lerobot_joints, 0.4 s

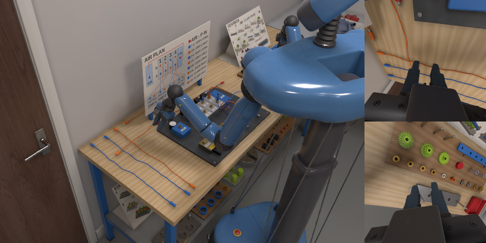R joints 10 44 86 -2 -109 -75, 694 -330 240, 34 -9 -94, 84 -42 34, 24. L joints 36 10 116 -15 -107 -110, 411 520 111, 11 38 -92, -91 -33 -25, 24. Torso joints 695. Base. Camera -837 858 1279, 70 -26 -66, -34 -94 2
{"right_j1.pos": 9.9, "right_j2.pos": 44.2, "right_j3.pos": 85.6, "right_j4.pos": -1.9, "right_j5.pos": -109.4, "right_j6.pos": -74.7, "right_grip.pos": 26, "left_j1.pos": 35.7, "left_j2.pos": 10.0, "left_j3.pos": 116.2, "left_j4.pos": -14.7, "left_j5.pos": -107.0, "left_j6.pos": -110.3, "left_grip.pos": 26, "t1.pos": 695.3, "forward.pos": 0.0, "left.pos": 0.0, "turn_left.pos": 0.0}

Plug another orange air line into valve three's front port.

{"right_j1.pos": 9.9, "right_j2.pos": 44.2, "right_j3.pos": 85.6, "right_j4.pos": -1.9, "right_j5.pos": -109.4, "right_j6.pos": -74.7, "right_grip.pos": 26, "left_j1.pos": 38.8, "left_j2.pos": 22.6, "left_j3.pos": 88.7, "left_j4.pos": -33.2, "left_j5.pos": -99.8, "left_j6.pos": -108.2, "left_grip.pos": 26, "t1.pos": 695.3, "forward.pos": -0.2, "left.pos": 0.1, "turn_left.pos": 0.0}
